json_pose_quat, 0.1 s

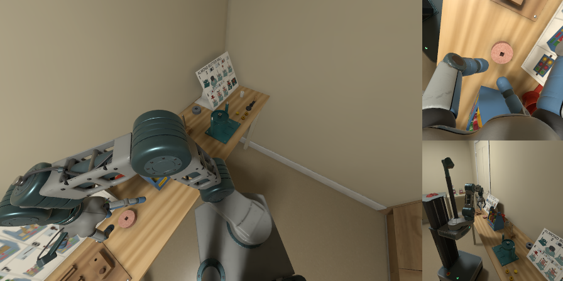R 151 483 178, 0 -1 -100, 93 37 0, 26, tips 0 -22 157, 124 0 138, 0 23 157, -124 0 138. Base. Camera 13 150 732, 59 -11 -80, -19 -98 0
{"arm": {"position": [0.151, 0.483, 0.178], "rotation": [0.002, 0.563, 0.826, -0.002], "gripper": 0.026, "thumb": [0.000, -0.022, 0.157], "index": [0.124, 0.000, 0.138], "middle": [0.000, 0.023, 0.157], "ring": [-0.124, 0.000, 0.138]}, "base": [0.000, 0.000, 0.000]}

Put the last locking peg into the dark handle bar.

{"arm": {"position": [0.108, 0.502, 0.147], "rotation": [0.000, 0.581, 0.814, 0.002], "thumb": [0.000, -0.023, 0.157]}}
